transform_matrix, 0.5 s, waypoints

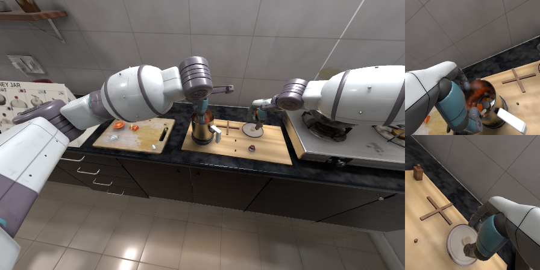R 784 -164 75, -1 0 -100, 94 35 0, 46, tips 21 25 153, 34 91 154, 9 91 155. L 676 106 163, 0 0 -100, -95 -31 0, 31, tips 24 -23 135, 24 -94 136, 8 -55 93. Base. Head 10 47. Camera 214 13 546, 67 12 -73, 17 -99 0
right matrix: -0.348 0.938 -0.005 0.784 0.938 0.348 0.003 -0.164 0.004 -0.004 -1.000 0.075; gripper: 0.046; thumb: 0.021 0.025 0.153; index: 0.034 0.091 0.154; middle: 0.009 0.091 0.155
left matrix: 0.311 -0.951 0.002 0.676 -0.951 -0.311 -0.005 0.106 0.005 0.000 -1.000 0.163; gripper: 0.031; thumb: 0.024 -0.023 0.135; index: 0.024 -0.094 0.136; middle: 0.008 -0.055 0.093
base: 0.000 0.000 0.000
head: 0.173 0.818

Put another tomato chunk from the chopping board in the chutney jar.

right matrix: -0.348 0.938 -0.005 0.784 0.938 0.348 0.002 -0.164 0.004 -0.004 -1.000 0.075
left matrix: 0.231 -0.973 0.003 0.678 -0.973 -0.231 0.000 0.228 0.001 -0.003 -1.000 0.170; thumb: 0.024 -0.022 0.136; index: 0.025 -0.094 0.137
